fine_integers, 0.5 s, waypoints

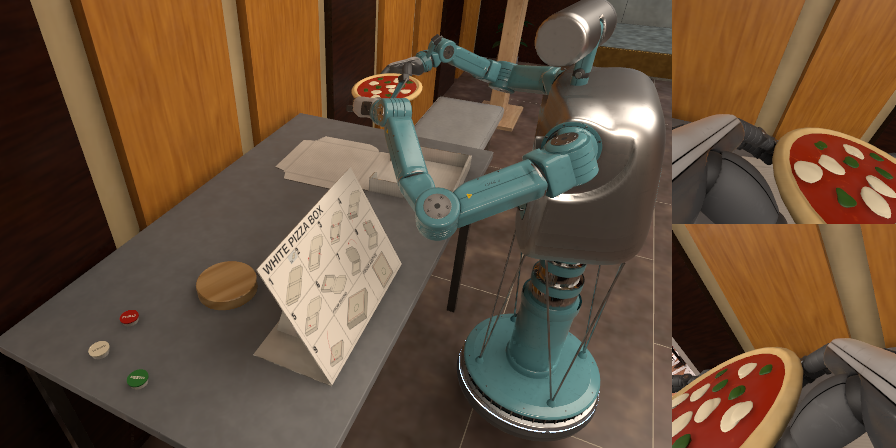R 580 -107 318, 1 90 -44, 100 -3 -5, 96, tips 15 -17 120, 21 97 127, 4 106 126. L 581 35 318, -1 -90 -43, -100 -1 4, 96, tips 17 8 123, 21 -104 124, 4 -106 125. Base. Camera 175 1297 885, 31 -74 -59, -93 -38 -2
58015,-10658,31770,-15721,-14837,-9336,9600,1499,-1731,12003,2081,9663,12674,360,10590,12567,58064,3533,31794,15550,-14932,9305,9600,1724,776,12271,2082,-10431,12388,395,-10624,12519,0,0,0

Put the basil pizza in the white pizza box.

57997,-10603,31765,-15737,-14890,-9305,9600,1557,-1700,12028,2106,9609,12656,364,10607,12565,58027,3593,31819,15566,-14923,9301,9355,1859,732,12252,2110,-9606,12615,391,-10639,12542,-273,-820,-9
